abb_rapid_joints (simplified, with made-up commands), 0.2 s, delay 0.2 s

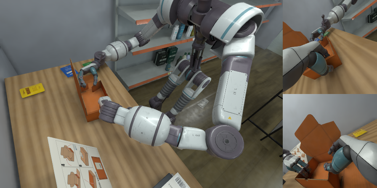R joints 13 39 -9 103 114 -28 -9, 624 -215 859, 18 93 -31, 97 -13 18, 42, tips 27 29 152, 30 91 154, 7 92 154. L joints 74 40 -75 97 97 -53 -54, 611 12 823, -2 -13 -99, 10 99 -13, 11, tips 22 -48 152, 30 -78 153, 6 -79 153. Torso joints 502. Base. Camera 804 499 1562, -46 -51 -73, -83 54 14
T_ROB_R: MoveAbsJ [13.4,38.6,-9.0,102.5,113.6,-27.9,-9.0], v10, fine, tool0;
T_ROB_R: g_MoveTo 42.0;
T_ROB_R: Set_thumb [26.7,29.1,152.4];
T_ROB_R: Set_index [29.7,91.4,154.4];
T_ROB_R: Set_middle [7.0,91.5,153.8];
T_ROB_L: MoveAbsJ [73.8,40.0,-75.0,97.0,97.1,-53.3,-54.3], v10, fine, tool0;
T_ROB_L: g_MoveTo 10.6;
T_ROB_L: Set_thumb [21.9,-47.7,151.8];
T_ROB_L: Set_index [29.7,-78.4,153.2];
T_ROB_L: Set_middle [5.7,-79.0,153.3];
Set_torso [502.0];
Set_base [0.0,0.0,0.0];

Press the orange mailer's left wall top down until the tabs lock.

T_ROB_R: MoveAbsJ [13.4,38.0,-9.0,101.8,114.0,-28.5,-9.7], v30, fine, tool0;
T_ROB_R: g_MoveTo 46.8;
T_ROB_R: Set_thumb [21.2,24.7,153.1];
T_ROB_R: Set_index [29.6,91.2,154.4];
T_ROB_R: Set_middle [6.0,91.9,153.9];
T_ROB_L: MoveAbsJ [77.4,38.1,-79.0,97.4,90.7,-55.7,-46.9], v80, fine, tool0;
T_ROB_L: g_MoveTo 0.0;
T_ROB_L: Set_thumb [24.5,-69.3,142.8];
T_ROB_L: Set_index [29.7,-66.5,149.3];
T_ROB_L: Set_middle [6.6,-72.4,151.0];
Set_base [0.1,-0.2,0.0];
